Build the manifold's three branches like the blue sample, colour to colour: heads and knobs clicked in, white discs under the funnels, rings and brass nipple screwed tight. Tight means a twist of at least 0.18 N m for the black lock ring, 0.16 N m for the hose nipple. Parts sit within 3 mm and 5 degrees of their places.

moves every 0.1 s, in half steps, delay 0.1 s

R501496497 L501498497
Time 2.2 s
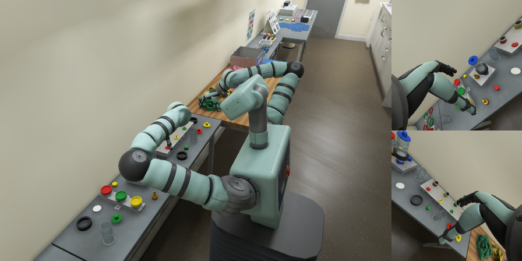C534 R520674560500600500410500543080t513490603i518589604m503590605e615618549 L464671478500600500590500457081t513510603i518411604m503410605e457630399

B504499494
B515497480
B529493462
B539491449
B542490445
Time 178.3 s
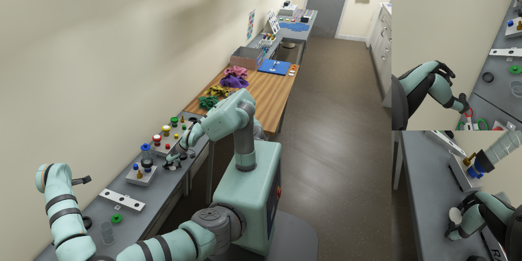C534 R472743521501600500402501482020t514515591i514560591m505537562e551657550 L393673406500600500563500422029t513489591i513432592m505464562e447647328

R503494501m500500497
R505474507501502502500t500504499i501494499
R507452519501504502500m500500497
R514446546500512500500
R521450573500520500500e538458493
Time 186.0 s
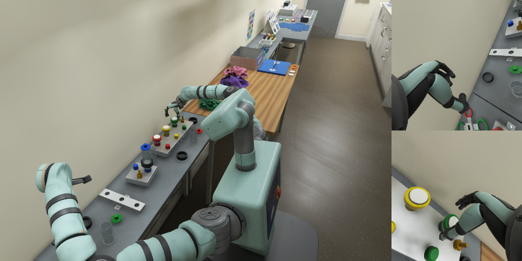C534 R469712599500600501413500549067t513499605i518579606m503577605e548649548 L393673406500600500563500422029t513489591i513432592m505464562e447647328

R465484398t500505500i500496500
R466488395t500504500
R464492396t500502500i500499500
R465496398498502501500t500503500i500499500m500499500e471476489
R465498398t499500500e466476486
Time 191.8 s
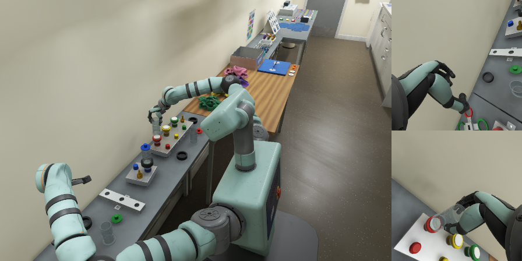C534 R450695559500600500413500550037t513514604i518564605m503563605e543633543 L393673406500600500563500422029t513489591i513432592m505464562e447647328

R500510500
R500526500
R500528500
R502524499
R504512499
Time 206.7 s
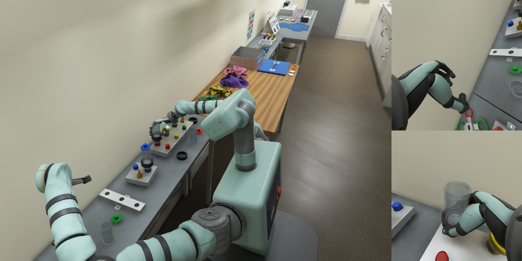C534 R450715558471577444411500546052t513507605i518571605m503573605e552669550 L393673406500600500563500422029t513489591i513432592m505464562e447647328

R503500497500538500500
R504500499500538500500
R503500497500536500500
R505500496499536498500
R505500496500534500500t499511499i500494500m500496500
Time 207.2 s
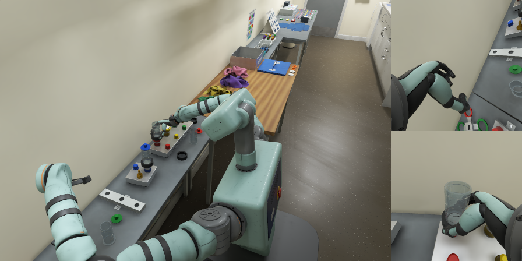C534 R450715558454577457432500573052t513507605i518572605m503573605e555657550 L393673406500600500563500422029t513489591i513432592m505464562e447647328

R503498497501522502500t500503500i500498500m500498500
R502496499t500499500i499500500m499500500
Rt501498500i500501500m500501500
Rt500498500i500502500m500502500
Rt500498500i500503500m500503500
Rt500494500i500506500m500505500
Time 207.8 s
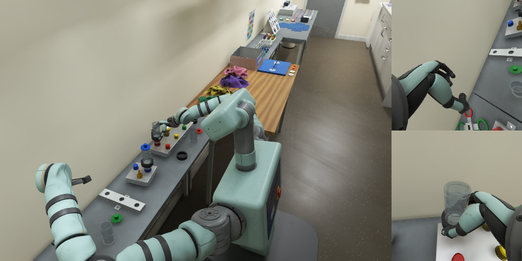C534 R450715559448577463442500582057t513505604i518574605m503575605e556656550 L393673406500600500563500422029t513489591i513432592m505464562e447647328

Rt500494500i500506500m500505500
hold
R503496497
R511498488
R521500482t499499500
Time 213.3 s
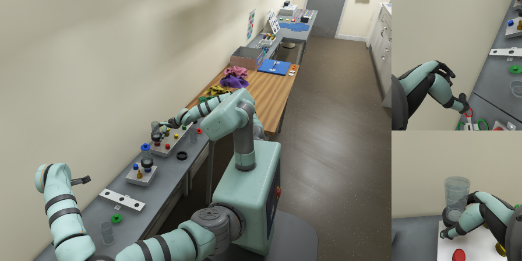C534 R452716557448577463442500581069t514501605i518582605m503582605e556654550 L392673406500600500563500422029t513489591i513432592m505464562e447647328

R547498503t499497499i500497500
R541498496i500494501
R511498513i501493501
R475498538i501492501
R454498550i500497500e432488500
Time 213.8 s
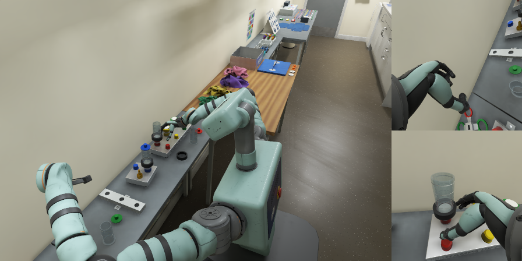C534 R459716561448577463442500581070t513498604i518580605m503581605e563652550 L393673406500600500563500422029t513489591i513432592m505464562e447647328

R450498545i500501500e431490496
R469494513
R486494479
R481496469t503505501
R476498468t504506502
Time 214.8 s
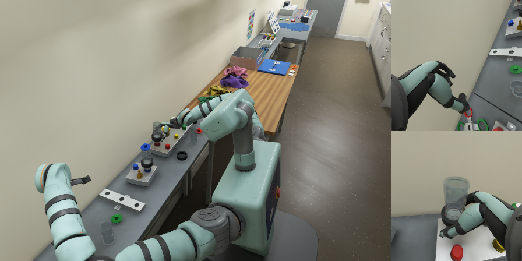C534 R454716558448577463442500581070t514501605i518584604m503583605e558653550 L393673406500600500563500422029t513489591i513432592m505464562e447647328

R543498496i499495501
R511498513i500493502
R475498538t500499500i500492502
R454500550i500496501e430490501
R450498545i500501500e427486496
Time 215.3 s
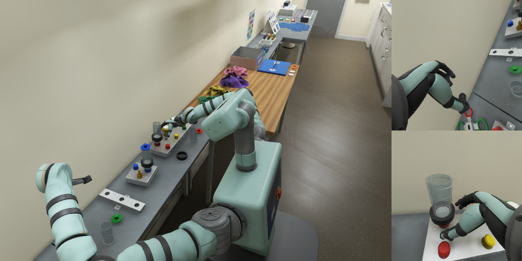C534 R457717564448576462442500581069t513498604i518579606m503581605e561652550 L393673406500600500563500422029t513489591i513432592m505464562e447647328

R469494513e459500497
R486494479
R483496468t503507502
R476496468t503507502
R498498458t504509502
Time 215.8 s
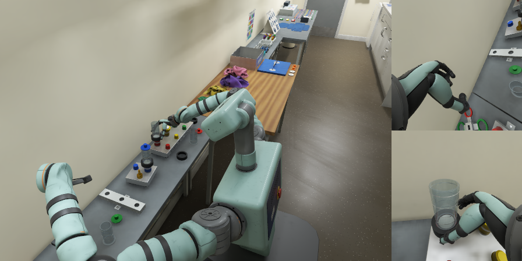C534 R449716563448577462441500581075t510492603i518580606m503581605e552652549 L393673406500600500563500422029t513489591i513432592m505464562e447647328

R529498456t505510502
R545496478t502504501
R547494503t500499500
R547498503t499497499i500497500
R543498496m500497500
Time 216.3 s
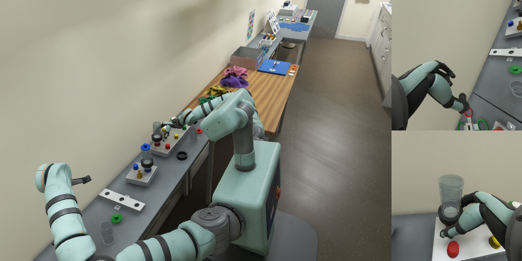C534 R457716558448577463442500581071t514500605i518585605m503582605e560653550 L393673406500600500563500422029t513489591i513432592m505464562e447647328

R511498513i500492501m500499500
R478496535i500492501
R476496529
Ri500501500
hold
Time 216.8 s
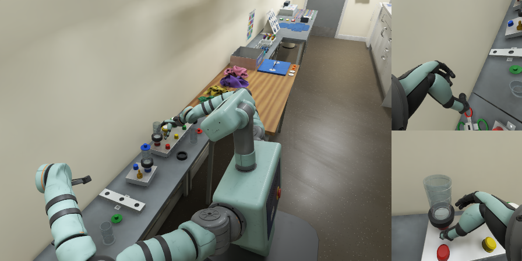C534 R457717563448577463442500581068t513498604i517578605m503580605e559651550 L393673406500600500563500422029t513489591i513432592m505464562e447647328

hold
hold
hold
R477500520e460492499
R459500535e435492497
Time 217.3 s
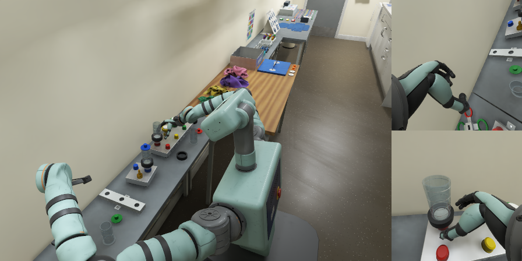C534 R456717564448577463442500581069t513498604i517580605m503580605e559651549 L393673406500600500563500422029t513489591i513432592m505464562e447647328

R467496509e461500497
R483496476e492512501
R481496469t502505501e490516501
R476498468t504506501
R496498459t506507502
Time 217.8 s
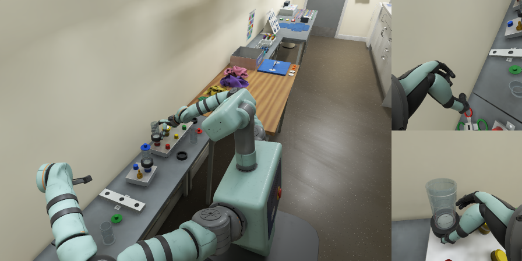C534 R450716563448577462441500581073t507494603i517580605m503580605e552651549 L393673406500600500563500422029t513489591i513432592m505464562e447647329

R525500455t507507502
R543494479t503503501
R547494503t500499500
R549496502t498498499
R544496498i499495501m500497500
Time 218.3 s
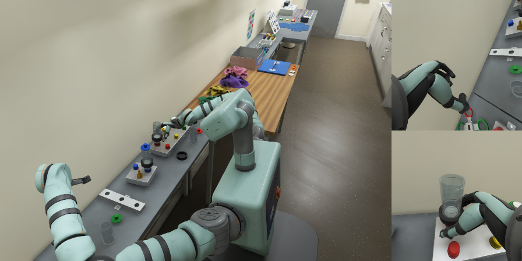C534 R456717558448577463442500581071t514500605i518586604m503582605e560653550 L393673406500600500563500422029t513489591i513432592m505464562e447647328

R512498515i499491502
R476500540t500499500i500491502
R454500550i500496501
R450498545i500501500
R469494513
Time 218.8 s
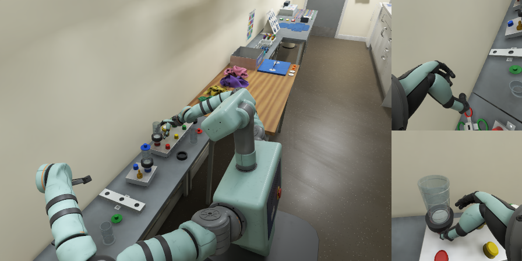C534 R453717566448576462442500581069t513498604i517578606m503580605e556651549 L393673406500600500563500422029t513489591i513432592m505464562e447647328

R486492477
R482494466t504506502
R472496469t506506502
R480498479500494500500t507508502
R493498492500484500500t507510502
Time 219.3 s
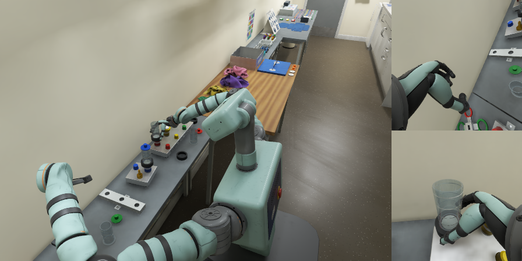C534 R448717561448577462441500580075t510492603i517580605m503580605e551652549 L393673406500600500563500422029t513489591i513432592m505464562e447647329

R501496497500482500500t506511502
R502494499503478501500t505511502
R503494497500472500500t504511502
R506494498498470501500t503511501
R508494497499470503500t500505501i500498500m500498500
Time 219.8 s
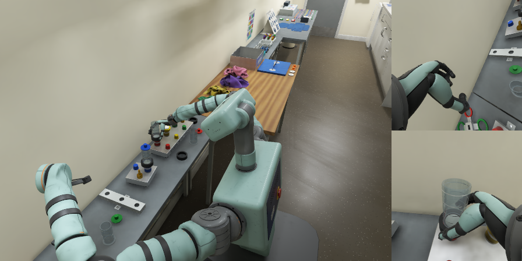C534 R448717560458577452425500566070t515497605i517580605m503580605e551657550 L393673406500600500563500422029t513489591i513432592m505464562e447647328

R507492495501470502500t497500500i500496500m500495500
R507492495500470500500t496498500i500496500m500495500
R507494495500470500500i500496500m500495500
R507496495498474501500i500496500m500495500e482538496
R505498496498484501500t500499500i500496500m500495500e486532496
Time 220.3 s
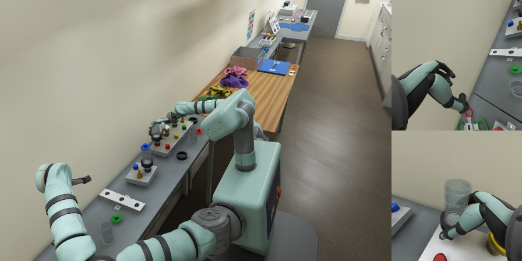C534 R449716559472577442410500543065t513498605i517575605m503574605e551667550 L393673406500600500563500422029t513489591i513432592m505464562e447647328

R504500499500494500500i500496500m500495500
Rt500499500i500496500m500501500
Ri501500500m500499500
Rt500512502i500494500m500496500
Rt501531499i500482497m500489498
Rt503549491i499470493m500483496
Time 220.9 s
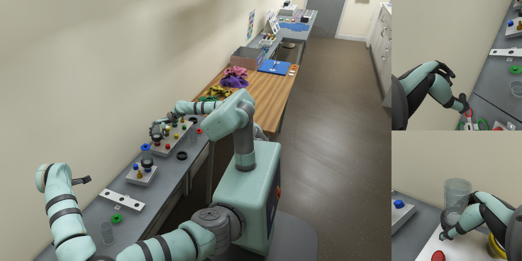C534 R450716559475577441408500538061t513498605i518572605m503572605e550670550 L393673406500600500563500422029t513489591i513432592m505464562e447647328

Rt504551485i499468490m500482495
Rt504550484i499467490m501480495
Rm501480495
hold
hold
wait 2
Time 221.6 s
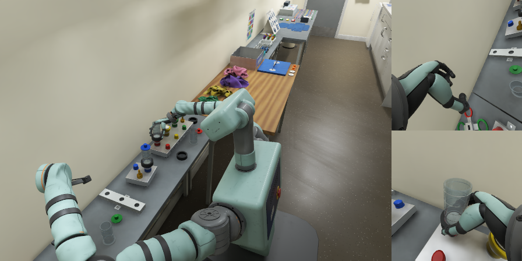C534 R450716559475577441408500538050t513506606i521568605m504570605e550670550 L393673406500600500563500422029t513489591i513432592m505464562e447647328

R502500499
R502506499e495518498
R501510497
R501516497
R502516499
hold
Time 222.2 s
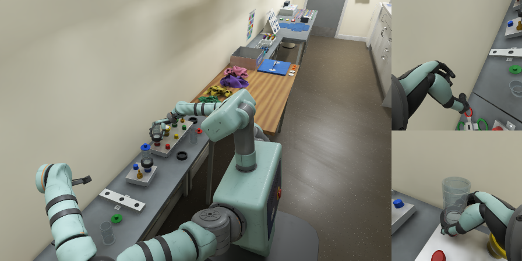C534 R450717559475576441408499539050t515505606i521567605m504569605e549673549 L393673405500600500563500422029t513489591i513432592m505464562e447647328

hold
hold
R504516499499516498500
R506520498501532497500
R506522498501536497500
R505526496499536498500
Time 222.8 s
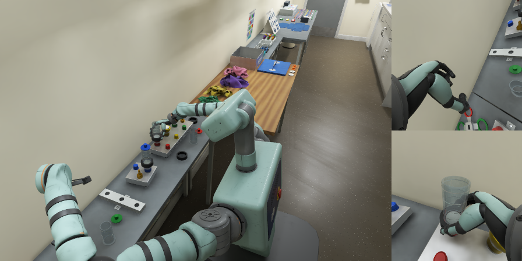C534 R450717559468577445413499549050t516505606i522567605m505569604e552670550 L393673405500600500563500422029t513489591i513432592m505464562e447647329

R505526496499538498500
R506524498499538498500
R508522497499532498500
R506522494497526497500e497490499
R505522496499528496500e507524502
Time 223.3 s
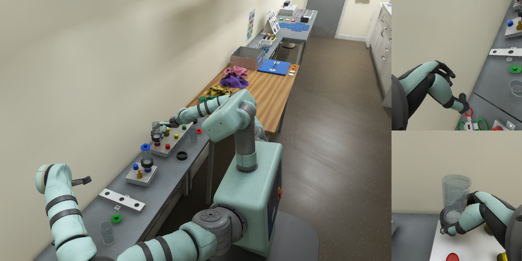C534 R450718559451576458433499575050t516506606i523567605m505570604e554657550 L393673405500600500563500422029t513489591i513432592m505464562e447647329

R506520498499534498500e510538503
R506520498499534498500
R504518499499520498500
hold
hold
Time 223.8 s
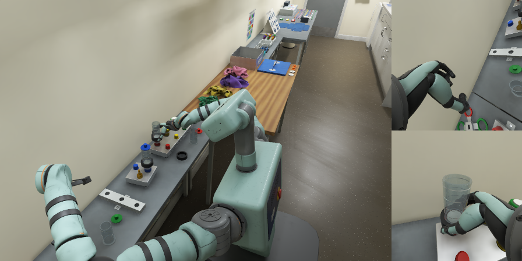C534 R450718559443576470453499588050t516506606i523567605m505570604e556661550 L393673405500600500563500422029t513489591i513432592m505464562e447647329

R504510501
R504500499t501539491i495476494m499485497
R504498499t500514499i498491499m500495499
R504498501t501500500i501500500m501500500
R506496500500502500500t501499500i501501500m501501500
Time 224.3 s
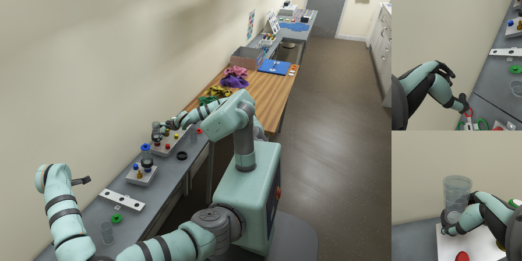C534 R450718559443577470453500588051t515505605i522568605m504571605e556660550 L393673406500600500563500422029t513489591i513432592m505464562e447647329

R506494498t501499500i501502500m500502500
Rt501499501i500502500m500502500
Rt500496500i499505500m499506500
Rt499494500i497511500m499507501
Rt498495499i495509500m499505500
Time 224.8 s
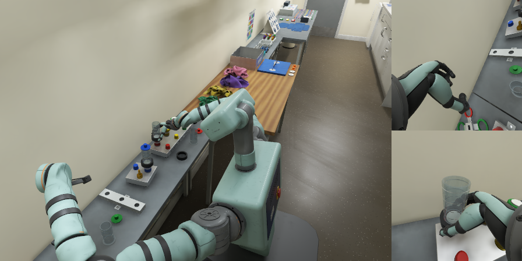C534 R450717559443577471454500589059t516502606i524572605m505575605e557660550 L393673406500600500563500422029t513489591i513432592m505464562e447647328

R504496501t498498499i496504500m499502500
R520482510t498501499i497500500
R541468520t499502499
R555456525
R557444525500498500500t500501500i499498500m500497500
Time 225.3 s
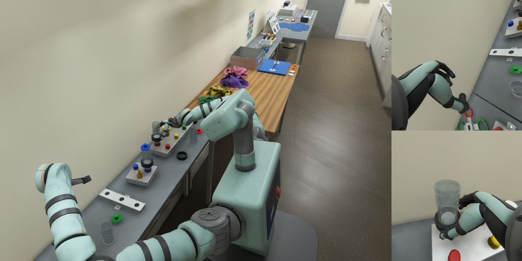C534 R455714562443577471454500589068t513499605i518580606m504580605e561656550 L393673406500600500563500422029t513489591i513432592m505464562e447647328

R539424516504490499500t500505500i500496500m500495500
R516408505509480497500t500506500i500496500m500495500
R499404485512474498500i500496500
R491414467512470498500t500505500i500497500m500498500
R483436445514468497500t500517499i500489500m500493500
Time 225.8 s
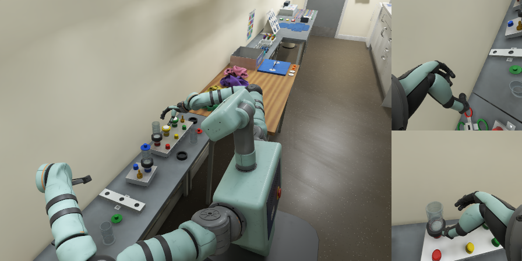C534 R463693564448579469443495582058t513504604i518576606m504575605e571646547 L393673406500600500563500422029t513489591i513432592m505464562e447647328

R476462424514468497500t500503500i500499500m500499500
R471480409514470497500t499496500
R468492401513472495500
R467496397511472496500e455500505
R468496397512472498500t500498500e448500503
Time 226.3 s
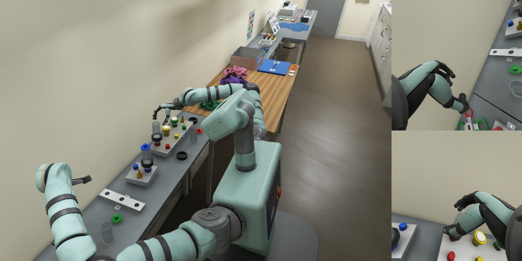C534 R456684544460585466422488562053t512507605i518573606m504573605e566645548 L393673406500600500563500422029t513489591i513432592m505464562e447647328

R468496397512472498500e444504503
R468498397512472498500e437506501
R469496399512474498500e434504498
R469496399512474498500e428504493
R468496397512472498500e422500489
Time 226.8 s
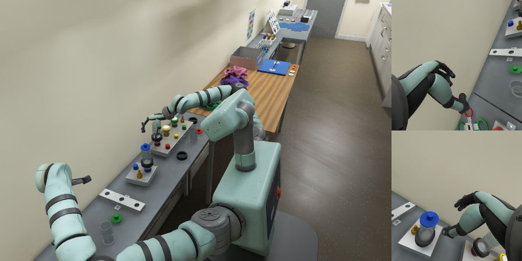C534 R447684516471590468409484538055t512505605i518574606m504573605e551645548 L393673406500600500563500422029t513489591i513432592m505464562e447647328

R469496399512472498500e417500480
R469496399512472498500
R469498399512474498500
R469498399512474498500
R469496399512472498500
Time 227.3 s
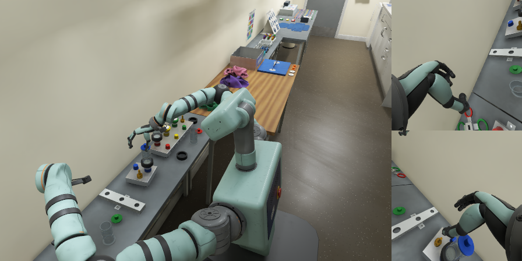C534 R438684487481594473402483511055t512505605i518574606m504573605e529645542 L393673406500600500563500422029t513489591i513432592m505464562e447646328

R469498399512472498500
R469500399512474498500
R470510400512472498500
R472520402512472498500
R472530406512472498500
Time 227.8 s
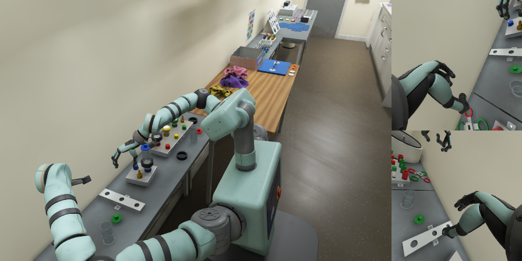C534 R429686460490598481402487483055t512505605i518574606m504573605e507644527 L393673406500600500563500422029t513489591i513432592m505464562e447646328

R473540410510472499500e439522428
R474550414510472499500
R476556417512474498500
R476558419513474500500
R478560423511474501500
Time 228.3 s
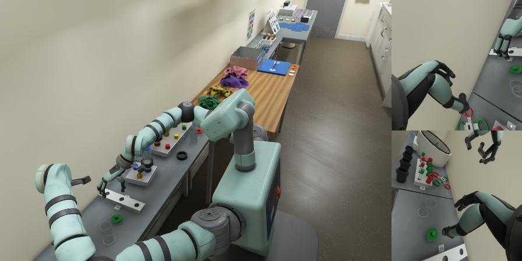C534 R422698434498600491410494456055t512505605i518574606m504573605e491650506 L393673406500600500563500422029t513489591i513432592m505464562e447647328

R480556431510474499500
R484548440510478499500
R488538460506486500500
R495526480
R500512494
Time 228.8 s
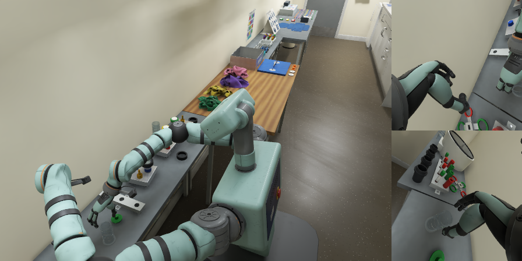C534 R416713417500600500422501438055t512505605i518574606m504573605e484661486 L393673405500600500563500422029t513489591i513432592m505464562e447647328

R503502501
hold
hold
hold
hold
hold
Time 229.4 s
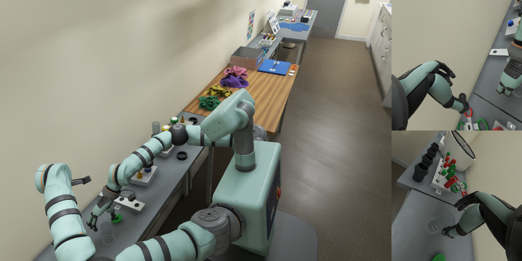C534 R416715416500600500422500438055t512505605i518574606m504573605e484663485 L393673406500600500563500422029t513489591i513432592m505464562e447647328

R506496504
hold
hold
hold
R503518503
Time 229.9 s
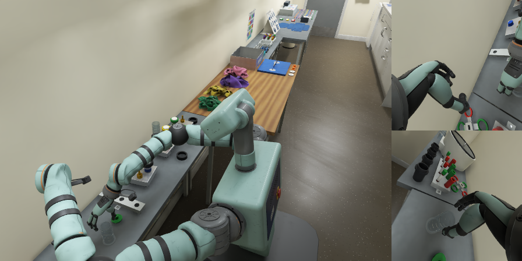C534 R416715416500600500422500438055t512505605i518574606m504573605e484663485 L393673406500600500563500422029t513489591i513432592m505464562e447647328

R506536504
R506540504
R503534503t500503500i500498500m500497500
R503522501t500505500i500496500m500495500
R504510501i500496500
